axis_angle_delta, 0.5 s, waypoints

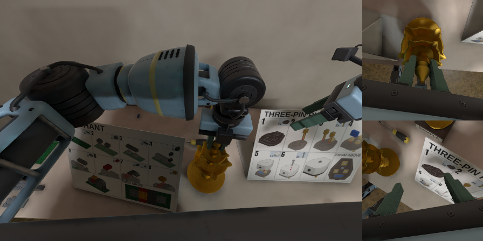R 389 -345 327, 30 24 -93, 62 -78 0, 78. L 359 -115 251, 0 0 -100, -22 -98 0, 25. Base. Head -3 49. Camera 156 -4 598, 66 -3 -75, -5 -100 0

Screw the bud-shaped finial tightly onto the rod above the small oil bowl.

right position: 0.0 0.0 0.0
left position: 0.0 0.0 -1.3; gripper: 0.0
base: 0.0 0.0 0.0
head: -0.1 0.0
